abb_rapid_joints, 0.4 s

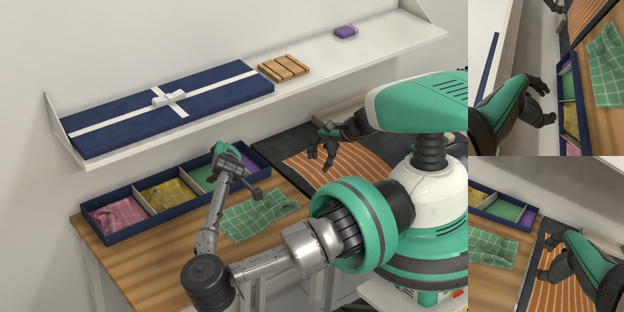R joints 119 49 -122 126 -131 57 -74, 487 -90 907, 5 25 -97, 99 -14 1, 50, tips 15 15 125, 24 79 125, 6 79 125, -10 40 66, -22 39 60. L joints 45 68 -40 122 51 -43 -18, 554 209 957, 62 17 -77, -46 87 -18, 46, tips 15 -16 124, 23 -77 125, 7 -78 125, -10 -41 66, -22 -39 60. Torso joints 229. Base. Camera -701 983 2119, 67 -44 -60, -55 -83 0
T_ROB_R: MoveAbsJ [118.6,48.9,-121.7,125.8,-131.3,56.6,-73.7], vmax, fine, tool0;
T_ROB_R: g_MoveTo 49.7;
T_ROB_R: Set_thumb [14.5,14.6,124.6];
T_ROB_R: Set_index [24.0,79.4,125.5];
T_ROB_R: Set_middle [6.4,79.3,125.4];
T_ROB_R: Set_ring [-10.1,40.3,66.2];
T_ROB_R: Set_little [-21.6,39.2,59.7];
T_ROB_L: MoveAbsJ [45.3,68.1,-40.3,122.4,51.3,-42.6,-18.3], vmax, fine, tool0;
T_ROB_L: g_MoveTo 45.9;
T_ROB_L: Set_thumb [14.8,-16.3,124.2];
T_ROB_L: Set_index [23.5,-77.0,125.1];
T_ROB_L: Set_middle [6.5,-77.5,125.2];
T_ROB_L: Set_ring [-9.9,-40.6,66.2];
T_ROB_L: Set_little [-21.6,-39.2,59.8];
Set_torso [228.7];
Set_base [0.0,0.0,0.0];

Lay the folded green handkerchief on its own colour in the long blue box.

T_ROB_R: MoveAbsJ [118.4,48.9,-121.8,125.7,-131.5,56.4,-73.6], vmax, fine, tool0;
T_ROB_R: g_MoveTo 49.5;
T_ROB_R: Set_thumb [14.6,14.8,124.6];
T_ROB_R: Set_ring [-10.1,39.8,66.1];
T_ROB_R: Set_little [-21.4,39.2,59.7];
T_ROB_L: MoveAbsJ [53.8,54.9,-47.7,109.2,74.1,-59.4,-38.6], vmax, fine, tool0;
T_ROB_L: g_MoveTo 45.7;
T_ROB_L: Set_thumb [14.9,-16.3,124.2];
T_ROB_L: Set_ring [-9.9,-40.6,66.3];
T_ROB_L: Set_little [-21.2,-39.3,59.1];
Set_torso [230.0];
